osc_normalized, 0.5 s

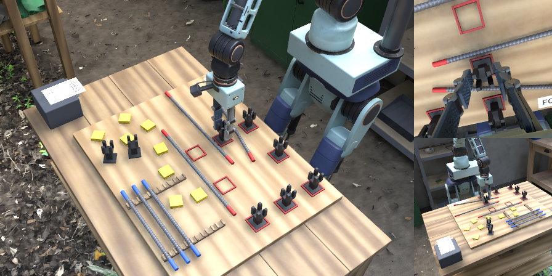R 449 25 919, 0 0 -100, -1 -100 0, 39. Base. Camera 1027 765 1893, -39 -55 -73, -82 57 0

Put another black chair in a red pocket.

[0.006, -0.003, 0.068, 0.000, 0.000, 0.000, 0.36, 0.000, 0.000, 0.000]
